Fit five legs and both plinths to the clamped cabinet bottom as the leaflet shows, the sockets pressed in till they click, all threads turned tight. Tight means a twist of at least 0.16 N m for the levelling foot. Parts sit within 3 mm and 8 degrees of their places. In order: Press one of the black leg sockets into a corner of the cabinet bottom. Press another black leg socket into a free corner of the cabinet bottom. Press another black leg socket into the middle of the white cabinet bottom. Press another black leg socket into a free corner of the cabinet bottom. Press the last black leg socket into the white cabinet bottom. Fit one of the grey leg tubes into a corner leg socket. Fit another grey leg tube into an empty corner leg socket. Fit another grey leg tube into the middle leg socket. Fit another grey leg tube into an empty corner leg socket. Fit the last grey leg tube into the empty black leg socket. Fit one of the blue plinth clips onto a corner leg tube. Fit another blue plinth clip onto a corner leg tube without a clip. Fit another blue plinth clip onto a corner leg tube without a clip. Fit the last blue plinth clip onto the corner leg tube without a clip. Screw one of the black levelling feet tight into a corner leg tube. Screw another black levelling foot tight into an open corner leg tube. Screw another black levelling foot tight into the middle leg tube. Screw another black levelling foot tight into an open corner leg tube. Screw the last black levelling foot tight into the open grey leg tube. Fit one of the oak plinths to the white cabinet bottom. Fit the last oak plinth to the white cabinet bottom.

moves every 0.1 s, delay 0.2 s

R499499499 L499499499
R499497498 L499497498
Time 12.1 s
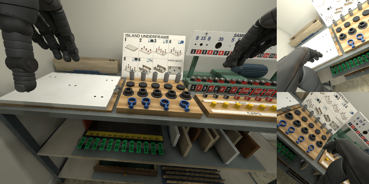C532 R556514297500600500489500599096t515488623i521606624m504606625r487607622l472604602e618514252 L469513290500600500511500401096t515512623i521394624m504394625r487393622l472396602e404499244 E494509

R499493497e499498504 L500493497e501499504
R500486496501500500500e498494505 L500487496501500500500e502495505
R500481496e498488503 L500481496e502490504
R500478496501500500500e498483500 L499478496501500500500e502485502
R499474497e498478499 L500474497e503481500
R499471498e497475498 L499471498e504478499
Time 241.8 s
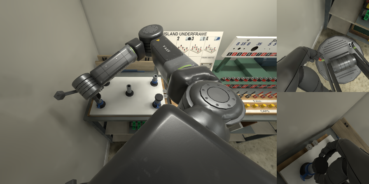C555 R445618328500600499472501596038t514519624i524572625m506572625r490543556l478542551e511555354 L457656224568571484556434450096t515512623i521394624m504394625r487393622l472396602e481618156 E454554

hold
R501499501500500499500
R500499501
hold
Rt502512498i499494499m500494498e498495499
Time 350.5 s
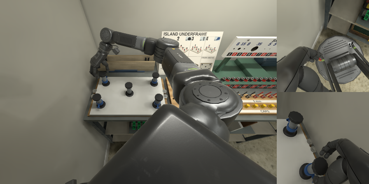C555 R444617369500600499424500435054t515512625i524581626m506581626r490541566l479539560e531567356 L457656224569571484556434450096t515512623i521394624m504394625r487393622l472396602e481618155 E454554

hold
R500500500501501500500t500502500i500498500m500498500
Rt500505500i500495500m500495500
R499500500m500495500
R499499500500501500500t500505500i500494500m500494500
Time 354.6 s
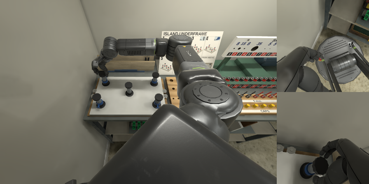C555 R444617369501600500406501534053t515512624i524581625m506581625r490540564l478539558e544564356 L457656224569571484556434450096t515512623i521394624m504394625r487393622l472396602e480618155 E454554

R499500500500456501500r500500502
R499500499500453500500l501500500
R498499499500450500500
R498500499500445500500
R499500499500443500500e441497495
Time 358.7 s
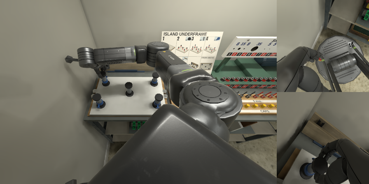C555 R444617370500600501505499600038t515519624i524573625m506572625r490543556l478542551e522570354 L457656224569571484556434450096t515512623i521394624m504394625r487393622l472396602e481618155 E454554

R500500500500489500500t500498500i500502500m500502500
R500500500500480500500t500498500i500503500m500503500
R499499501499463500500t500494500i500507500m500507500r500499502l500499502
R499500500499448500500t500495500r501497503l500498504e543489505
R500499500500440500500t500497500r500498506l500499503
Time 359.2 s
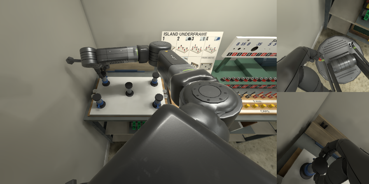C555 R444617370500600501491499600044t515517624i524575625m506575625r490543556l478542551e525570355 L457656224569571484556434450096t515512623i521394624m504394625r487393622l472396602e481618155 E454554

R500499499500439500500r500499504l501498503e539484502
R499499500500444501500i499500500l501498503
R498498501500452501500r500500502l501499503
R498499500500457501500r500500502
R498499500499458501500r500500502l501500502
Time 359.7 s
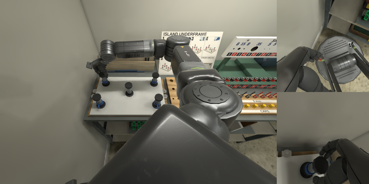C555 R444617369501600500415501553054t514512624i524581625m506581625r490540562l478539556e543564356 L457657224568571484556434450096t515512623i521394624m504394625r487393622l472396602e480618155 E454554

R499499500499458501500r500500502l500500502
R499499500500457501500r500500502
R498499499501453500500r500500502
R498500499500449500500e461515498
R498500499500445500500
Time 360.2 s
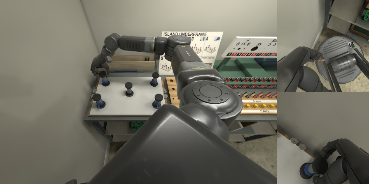C555 R444617369500600500401500485054t514512624i523581625m506581625r490540565l479539559e542565356 L457657224569571484556434450096t515512623i521394624m504394625r487393622l472396602e480618155 E454554

R500501499500441500500
R499498499500450500500
R499498499500472500500
hold
hold
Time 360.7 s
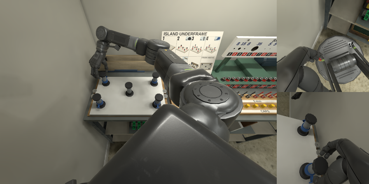C555 R444617369499600499449499414054t514512624i523581625m506581625r490540566l478539560e519568354 L457656224569571484556434450096t515512623i521394624m504394625r487393622l472396602e481618155 E454554

hold
Rt501503500i500497500m500497500
Rt501505500i500495500m500495500
Rm500495500
R499499500500501500500t500505500i500495500m500495500
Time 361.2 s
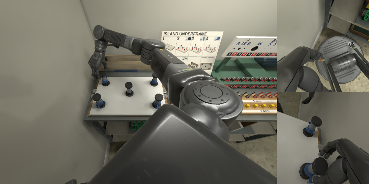C555 R444617369500600499456499410053t515513624i523581625m506581625r490540566l478539560e516567353 L457656224569571484556434450096t515512623i521394624m504394625r487393622l472396602e480618155 E454554

R500499500500502500500t500504500i500495500m500495500
R500500500500505500500t500504500i500495500m500495500
R500500499500514500500t500499500i500495500m500495500
R499500500500526499500t500506499i500498499m500498499r500500499
R500500500500541499500t501514498i500496499m500496498r500500497l501501498e546503505
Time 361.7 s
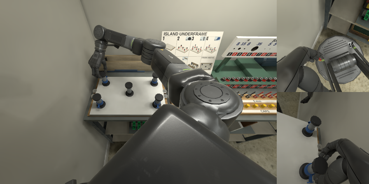C555 R444617369500600500453499411041t515518625i523573626m506573626r490540566l478539560e517567353 L457656224569571484556434450096t515512623i521394624m504394625r487393622l472396602e481618155 E454554

R500500501500552500500t502521495i499494498m500494497
R500500500500555501500t502519496i499493499m500493498r500500497l501501497
R499500500500552501500t503518496i499490498m500490497r500500497
R499499499500548500500l501500498
R499500499500546500500r500500497l500500498
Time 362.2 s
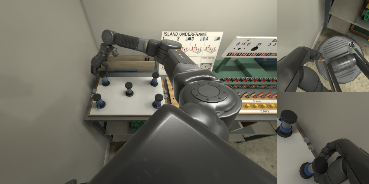C555 R444617370500600500409500460038t515520624i524573625m506573625r490540563l479540557e536569355 L457656224569571484556434450096t515512623i521394624m504394625r487393622l472396602e480618155 E454554

R498500500500545500500l500500498
R499500500500546500500
R499500500500548500500r500501497l500501498
R499500500500551500500
R498500501500556500500
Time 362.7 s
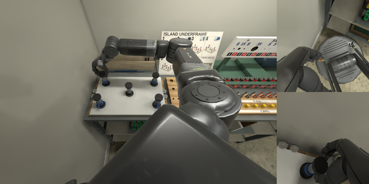C555 R444617369500600500406500535037t515520624i524573625m506573625r490540560l479540554e545567356 L457656224569571484556434450096t515512623i521394624m504394625r487393622l472396602e480618155 E454554

R499500501500559500500r500501498l500501498
R499500501500563499500e449511496
R499500500500558499500
R499499500500538499500r499502499
R500499500500517499500
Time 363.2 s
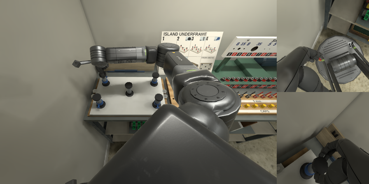C555 R444617370499600500472500596037t515520624i524572625m506572625r490542556l478541551e531572355 L457656224568571484556434450096t515512623i521394624m504394625r487393622l472396602e480618155 E454554

hold
hold
hold
Rt502512498i499494499m500494499
R499500500500499500500t500503500i500499500m500499500
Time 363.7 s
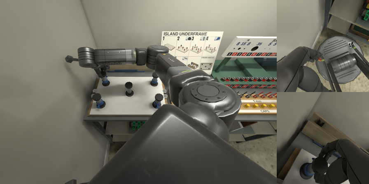C555 R445617370499600500505500600037t515520624i524572625m506572625r490543556l478542551e522573353 L457656224569571484556434450096t515512623i521394624m504394625r487393622l472396602e481618155 E454554

R499500500500498500500t500499500i500501500m500501500
R499500500500496500500t500499500i500501500m500501500
R499500500500489500500t500498500i500502500m500502500
R499500500500480500500t500498500i500503500m500503500
R500500500500463499500t500494500i500507500m500507500r500499502l500499501e533491506
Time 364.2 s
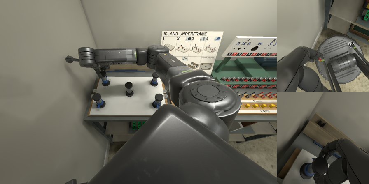C555 R444617370499600500501500600041t515518624i524574625m506574625r490543556l478542551e523573353 L457656224569571484556434450096t515512623i521394624m504394625r487393622l472396602e481618155 E454554

R500500500500448500500r501496503l501497503
R500499500500439500500t500497500i499504500r500499505l500499504
R500499499499439500500r500499504l501499503e540485502
R499498500500445501500r500500507
R498498501500452501500r500499505l500500503
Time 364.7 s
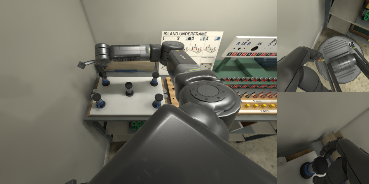C555 R444617369501600500433500574054t515512624i524581625m506581625r490541560l478540554e538570355 L457656224569571484556434450096t515512623i521394624m504394625r487393622l472396602e480618155 E454554

R498499500500455501500r500500504l500500503
R498499500499456501500
R499499501499456501500r500500501l501500502
R498499500500455500500
R499500499500451500500e470504501
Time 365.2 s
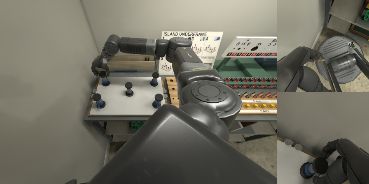C555 R444617370500600500400500504054t515512624i524581625m506581625r490541566l478539558e544566356 L457656224569571484556434450096t515512623i521394624m504394625r487393622l472396602e480618155 E454554

R498500499500447500500
R499499499500442500500
R498499498500440501500
R499499498500455501500
hold
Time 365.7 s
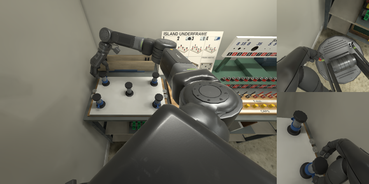C555 R444617369500600500432500427054t515512624i524581625m506581625r490540566l479540559e528568355 L457656224568571484556434450096t515512623i521394624m504394625r487393622l472396602e480618155 E454554

R501499500501495499500
hold
hold
Rt500505500i500496500m500495500
Ri500495500
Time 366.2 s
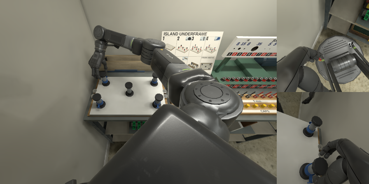C555 R444617369500600500456499410054t515512624i524581625m506581625r490540566l479540559e516567353 L457656224569571484556434450096t515512623i521394624m504394625r487393622l472396602e480618155 E454554

Rt500505500i500495500m500495500
R499500500500501500500t500504500i500495500m500495500
R499499500500502500500t500504500i500495500m500495500
R500499500500505500500t500504500i500495500m500495500
R500499500500514500500t500501500i500499500m500499500e517499504
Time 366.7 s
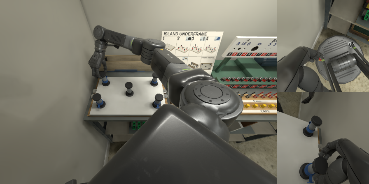C555 R444617369500600500455500410042t515518624i524575625m506575625r490540566l479540559e516567353 L457656224569571484556434450096t515512623i521394624m504394625r487393622l472396602e481618155 E454554

R500500500500526500500t501508499i500498500m500497499r500500499
R500500500500541500500t501515497i499495499m500494498r500500497l500500498
R500500500500552500500t502519496i499492498m500491497
R500500500500554500500i499491498r500500497l501500497e550496503
R499500500500551500500t502518496i499489498m500490497r500500497
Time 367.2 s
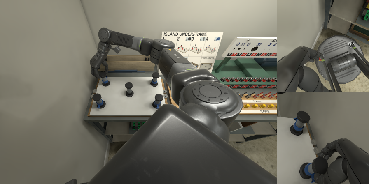C555 R444618369500600500424500436039t514519624i524573626m506573625r490540564l479540558e527568355 L457657224569571484556434450096t515512623i521394624m504394625r487393622l472396602e481618155 E454554

R499499500500548500500i499490498l501501498
R499499500500546501500t503518496r500500497l500500498
R499500500500545500500l500500498
R499500500499545500500r500500497l500500498
R499500500500547500500
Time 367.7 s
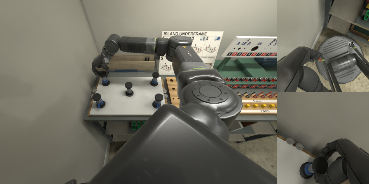C555 R444617370500600500401500512038t514520624i524573625m507573625r490540560l479540554e544565356 L457656224569571484556434450096t515512623i521394624m504394625r487393622l472396602e481618155 E454554

R499500500500550500500r500501498l500501498
R499500500500555500500
R498500501500560500500
R498500501500562499500r500501499l500501499
R499500500500560499500
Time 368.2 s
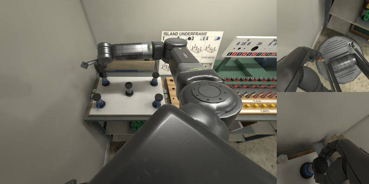C555 R444617370499600500442500581038t515520624i524573625m507573625r490541558l479541552e540567356 L457656224568571484556434450096t515512623i521394624m504394625r487393622l472396602e480618155 E454554

R499499500500541499500
Rr499501499
hold
hold
hold
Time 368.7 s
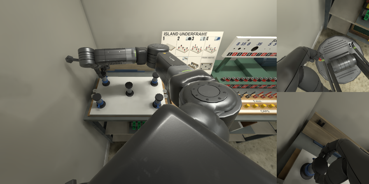C555 R445617370499600500505500600038t515520624i524572625m507572625r490542556l478542551e523572354 L457656224569571484556434450096t515512623i521394624m504394625r487393622l472396602e481618155 E454554

Rt502509499i499495499m500495499
Rt499500500i500499500m500499500
R500500500500499500500t500499500i500501500m500501500
R500500500500496500500t500499500i500502500m500502500
R500500500500489500500t500499500i500503500m500503500
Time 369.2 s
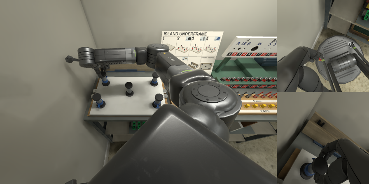C555 R444617370500600500505500600040t514518624i524573625m507573625r490542556l478542551e522572353 L457656224569571484556434450096t515512623i521394624m504394625r487393622l472396602e481618155 E454554

R499500500500480500500t500498500i500503500m500503500e518493504
R499500500500463500500t500494500i500506500m500507500r500500503l501498502
R499499500500447500500r500499504l501497503
R501500499500439500500t501497500r501497505l500498505
R500499499500438500500r500499505l500499504e540485502
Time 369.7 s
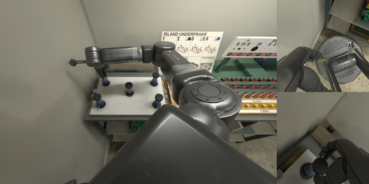C555 R444618370500600500469500595050t514514624i524578625m507579625r490542558l479541552e529570355 L457656224569571484556434450096t515512623i521394624m504394625r487393622l472396602e481618155 E454554

R499499500500444501500r500500504
R498498501500451501500r500501503l501500502
R498499500500456501500r500500502
R498499500500457500500r500500502l500500502
R499500500500457500500l500500502
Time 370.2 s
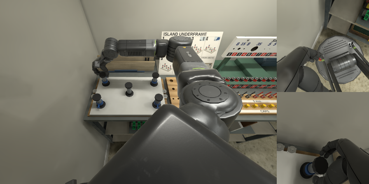C555 R444618369500600500405500532054t515512624i524580625m507582625r490541564l479539557e544565356 L457657224569571484556434450096t515512623i521394624m504394625r487393622l472396602e480618155 E454554

R499500500500456500500
R499500499499453500500
R499499499499449500500
R498499499500457501500
R498499499500475501500
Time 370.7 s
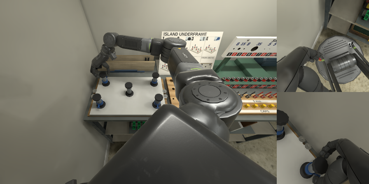C555 R444618370501600500408500460054t515512624i524580625m507582625r490541566l479539559e538567356 L457656224568571484556434450096t515512623i521394624m504394625r487393622l472396602e480618155 E454554

hold
hold
hold
Rt500503500i499497500m500497500
Rt500505500i499495500m500495500
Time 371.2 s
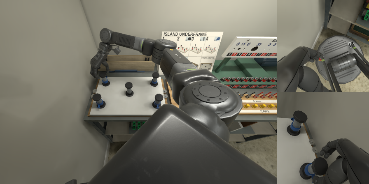C555 R444618369500600499425499434054t515512624i524580625m507582625r490541566l479539559e529568355 L457656224569571484556434450096t515512623i521394624m504394625r487393622l472396602e481618155 E454554

R499499500500501500500t500505500i500495500m500495500
R499499500500502500500t500505500i500495500m500495500
R499500500500503500500t500504500i500495500m500495500
R499500499500505500500t500504500i500495500m500495500
R499500500500513500500t500499500i500500499m500495500
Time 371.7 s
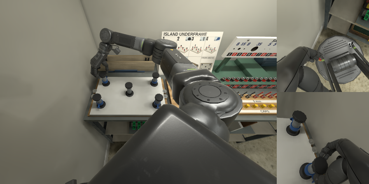C555 R444618369500600499424499435043t515517624i524575625m507575625r490541566l479539559e529568355 L457657224569571484556434450096t515512623i521394624m504394625r487393622l472396602e481618155 E454554

R500500500501524500500t500504499i500499499m500498499
R500500501501535499500t501512498i499496499m499496498r500500498l500500498
R500499500500542500500t502519497i499492499m499494498r500500497l501500497e533491501
R499499500500545500500t502518497i499491499m499492498
R499499499500545501500t502518497i499490499m500491498r500500497l501501497
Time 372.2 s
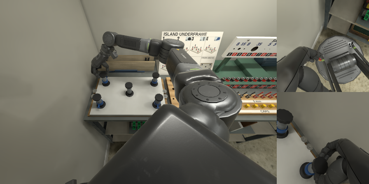C555 R444618370501600500406501466039t515519624i524573625m506573625r490541565l478539558e537568356 L457656224569571484556434450096t515512623i521394624m504394625r487393622l472396602e481618155 E454554

R498500499499544500500i499489498r500500497
R499500500499544500500l500501498e503503499
R499500501500546500500r500500497l500500498
R499500501500549500500
R499500500500553500500t503518496r500501497l500501498
